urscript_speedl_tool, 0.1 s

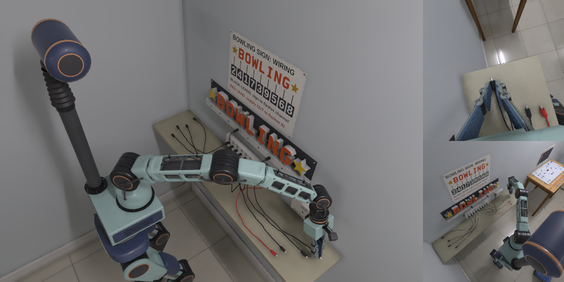R 418 1144 593, 15 97 -21, -82 0 -58, 12. Base. Camera 1205, 0 68 73, 100 -1 0

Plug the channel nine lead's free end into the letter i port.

speedl(in_tool([-0.067, 0.031, -0.271, 0.23, 0.02, -0.84]), a=5)
rq_move(255)
set_base([0.000, 0.000, 0.00])
